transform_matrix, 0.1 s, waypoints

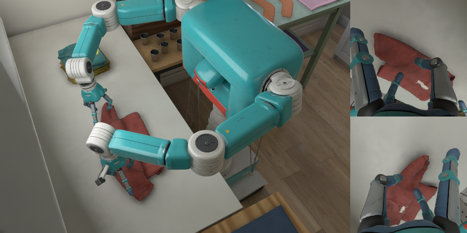R 502 -165 846, -14 10 -98, -82 54 17, 36, tips 0 -25 123, 90 0 114, 0 25 123, -92 0 112. L 549 121 857, -15 -1 -99, 99 -9 -14, 37, tips 0 25 123, 97 0 108, 0 -25 123, -92 0 112. Base. Camera 662 646 1799, -32 -52 -79, -86 51 1
right matrix: -0.549 -0.823 -0.145 0.502 -0.836 0.540 0.097 -0.165 -0.002 0.174 -0.985 0.846; gripper: 0.036; thumb: 0.000 -0.025 0.123; index: 0.090 0.000 0.114; middle: 0.000 0.025 0.123; ring: -0.092 0.000 0.112
left matrix: 0.084 0.986 -0.145 0.549 0.996 -0.087 -0.011 0.121 -0.024 -0.144 -0.989 0.857; gripper: 0.037; thumb: 0.000 0.025 0.123; index: 0.097 0.000 0.108; middle: 0.000 -0.025 0.123; ring: -0.092 0.000 0.112
base: 0.000 0.000 0.000

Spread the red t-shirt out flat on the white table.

right matrix: -0.520 -0.841 -0.151 0.502 -0.854 0.512 0.089 -0.161 0.002 0.175 -0.985 0.842; gripper: 0.037; index: 0.094 0.000 0.110; ring: -0.094 0.000 0.110
left matrix: -0.042 0.986 -0.159 0.550 0.999 0.039 -0.022 0.116 -0.016 -0.160 -0.987 0.849; index: 0.096 0.000 0.108; middle: 0.000 -0.026 0.123; ring: -0.096 0.000 0.108
base: 0.000 0.000 0.001
